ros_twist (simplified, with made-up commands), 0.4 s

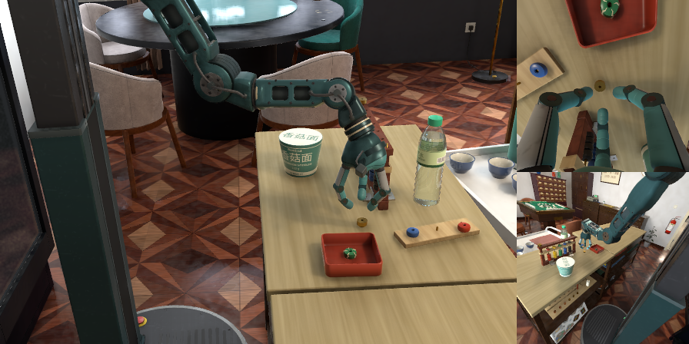R 522 -181 865, -1 1 -100, -66 75 1, 36, tips 0 -26 152, 23 13 152, -22 13 152. Base. Camera 222 -1224 1492, 6 89 -46, 100 -9 -4

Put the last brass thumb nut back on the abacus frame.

twist: {linear: {x: -0.001, y: -0.002, z: -0.033}, angular: {x: 0.00, y: 0.00, z: 0.01}}
gripper: {position: 0.036}
thumb: {thumb_x: 0.000, thumb_y: 0.000, thumb_z: 0.000}
index: {index_x: 0.000, index_y: 0.000, index_z: 0.000}
middle: {middle_x: 0.000, middle_y: 0.000, middle_z: 0.000}
cmd_vel: {linear: {x: 0.000, y: 0.000}, angular: {z: 0.000}}
